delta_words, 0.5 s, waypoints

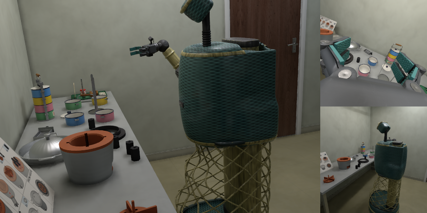R -185 230 2162, -82 7 -57, -57 0 82, 112. Base. Camera 639, -2 27 96, 100 8 0

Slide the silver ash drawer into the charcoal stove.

R left 30 down 5 near 14 tipaway 2 ccw 3 tipright 2 close 40 B500500500
